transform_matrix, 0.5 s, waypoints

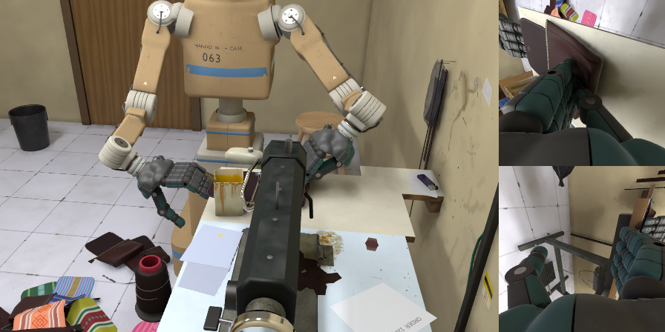R 637 -12 685, 0 82 -58, 0 58 82, 139, tips 0 -84 180, 43 81 183, 14 81 183, -14 81 183, -43 81 183. L 639 308 780, 16 -59 -79, -19 77 -61, 0, tips 0 -15 183, 43 -23 197, 14 -23 197, -14 -23 197, -43 -23 197. Camera 1755 302 1419, -88 -11 -47, -13 99 0
right matrix: -1.000 0.005 0.000 0.637 0.002 0.578 0.816 -0.012 0.004 0.816 -0.578 0.685; gripper: 0.139; thumb: 0.000 -0.084 0.180; index: 0.043 0.081 0.183; middle: 0.014 0.081 0.183; ring: -0.014 0.081 0.183; little: -0.043 0.081 0.183
left matrix: -0.969 -0.186 0.160 0.639 -0.245 0.770 -0.589 0.308 -0.014 -0.610 -0.792 0.780; gripper: 0.000; thumb: 0.000 -0.015 0.183; index: 0.043 -0.023 0.197; middle: 0.014 -0.023 0.197; ring: -0.014 -0.023 0.197; little: -0.043 -0.023 0.197

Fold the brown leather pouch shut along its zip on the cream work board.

right matrix: -1.000 0.005 0.000 0.638 0.002 0.579 0.816 -0.005 0.004 0.816 -0.579 0.718; gripper: 0.140; thumb: 0.000 -0.085 0.181; index: 0.043 0.081 0.184; middle: 0.014 0.081 0.184; ring: -0.014 0.081 0.184; little: -0.043 0.081 0.184
left matrix: -0.969 -0.191 0.156 0.638 -0.246 0.778 -0.578 0.309 -0.012 -0.599 -0.801 0.774; thumb: 0.000 -0.068 0.138; index: 0.043 0.034 0.174; middle: 0.014 0.032 0.175; ring: -0.014 0.028 0.178; little: -0.043 0.034 0.174
